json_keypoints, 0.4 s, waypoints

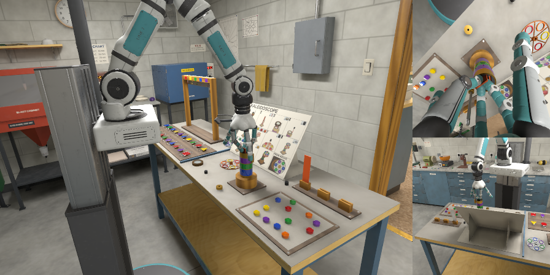R 489 -36 168, 3 4 -100, 98 17 3, 3, tips 0 -8 147, 94 -31 144, 7 7 149, -7 9 147, -89 -29 145. Base. Camera 121 -896 535, 23 92 -32, 96 -26 -6
{"arm": {"points": [486.1, -40.9, 287.8, 477.9, -38.0, 167.5, 500.6, -33.9, 168.3], "thumb": [0.0, -8.0, 147.5], "index": [94.0, -30.9, 143.8], "middle": [6.7, 7.3, 149.1], "ring": [-6.7, 8.5, 147.2], "little": [-89.4, -29.0, 145.0]}, "base": [0.0, 0.0, 0.000]}

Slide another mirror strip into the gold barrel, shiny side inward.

{"arm": {"points": [486.4, -41.0, 287.4, 476.1, -38.4, 167.1, 503.0, -33.7, 168.0], "thumb": [0.0, -10.9, 146.7], "index": [95.3, -31.0, 143.5], "middle": [8.3, 9.2, 147.8], "ring": [-8.0, 10.4, 146.4], "little": [-91.4, -29.0, 144.0]}}
